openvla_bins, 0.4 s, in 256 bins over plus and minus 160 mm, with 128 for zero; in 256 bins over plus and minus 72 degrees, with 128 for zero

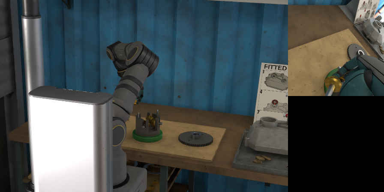R -49 15 1930, -25 87 42, 96 27 3, 25, tips 12 13 105, 13 64 105, 6 37 53. Base. Camera 760, 2 -95 -31

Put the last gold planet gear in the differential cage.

145 138 101 118 148 119 30 128 128 128 128 128 128 128 128 128 128 128 128
